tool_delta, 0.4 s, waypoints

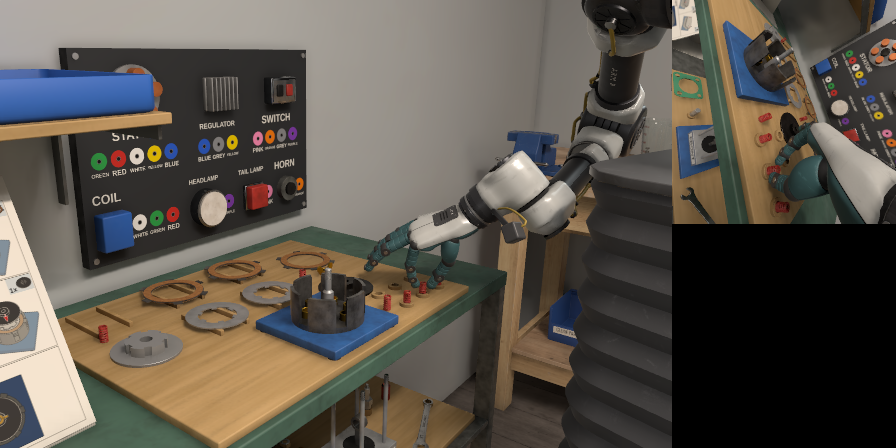R 148 364 949, -10 94 34, -100 -10 -3, 50, tips 20 34 125, 21 59 126, 4 139 114, -16 134 108, -35 118 91. Base. Camera 405, 0 27 96, 100 -1 0

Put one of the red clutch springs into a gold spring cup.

R500500500500500500484t499503498i499495500m500500500r500500500l500500500 B500500500
